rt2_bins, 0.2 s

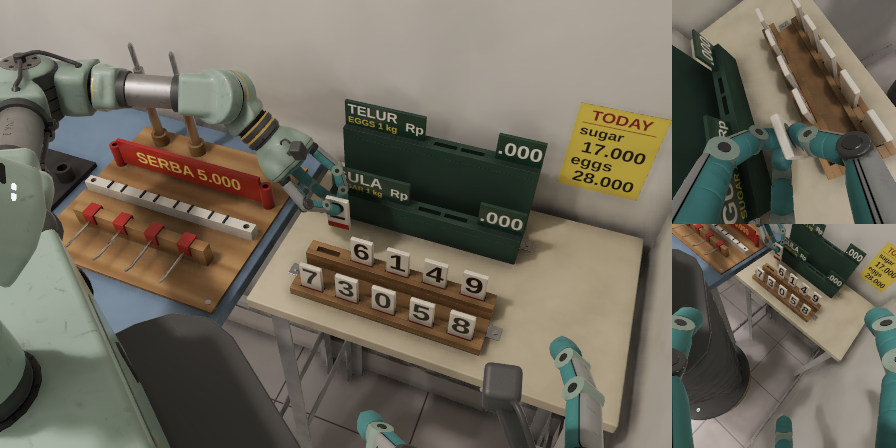R 297 -208 415, 32 68 -66, 79 -58 -21, 142, tips 0 -82 147, 71 41 147, -71 41 147. L 472 288 135, 41 -60 -68, -83 -56 0, 2, tips 0 12 146, 5 -6 144, -6 -6 144. Base. Camera 131 -311 836, 33 59 -74, 84 -54 -5

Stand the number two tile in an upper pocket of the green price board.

0 128 128 128 128 128 128 0 128 128 128 128 128 128 128 128 128 159 128 150 128 128 127 213 128 128 128 128 128 128 128 128 128 128 128 128
